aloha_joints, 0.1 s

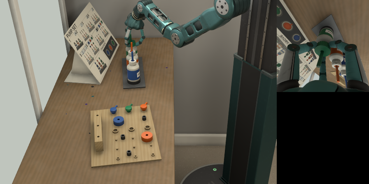R joints 81 43 69 1 -67 -166, 199 -596 127, 19 -8 -98, 3 100 -7, 40, tips 0 -27 151, 24 14 151, -25 14 152. Torso joints 733. Base. Camera 1085 1071 1094, -40 -73 -56, -86 51 -5
[1.421, 0.748, 1.211, 0.022, -1.168, -2.893, 0.27, 0.000, -0.027, 0.151, 0.024, 0.014, 0.151, -0.025, 0.014, 0.152, 0.733, 0.000, 0.000, 0.000]

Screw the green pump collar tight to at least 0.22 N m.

[1.341, 0.737, 1.231, -0.346, -1.253, -2.409, 0.16, 0.000, -0.010, 0.144, -0.001, 0.000, 0.138, 0.002, -0.001, 0.137, 0.733, 0.000, 0.000, -0.001]
